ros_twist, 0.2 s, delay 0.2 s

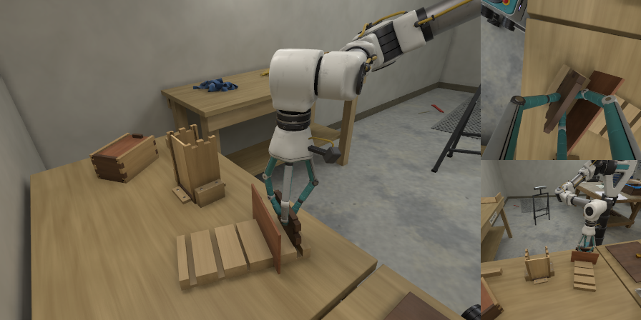R 574 -285 878, 2 0 -100, 100 -5 2, 18, tips 0 -6 200, 15 13 200, -16 12 200. Base. Camera 787 119 1266, -24 -84 -49, -95 31 -6

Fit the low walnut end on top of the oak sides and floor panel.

twist: {linear: {x: 0.037, y: -0.069, z: 0.167}, angular: {x: -0.01, y: -0.70, z: 0.14}}
gripper: {position: 0.004}
thumb: {thumb_x: 0.000, thumb_y: 0.018, thumb_z: -0.009}
index: {index_x: -0.005, index_y: -0.035, index_z: -0.010}
middle: {middle_x: 0.005, middle_y: -0.035, middle_z: -0.010}
cmd_vel: {linear: {x: 0.000, y: 0.000}, angular: {z: 0.00}}
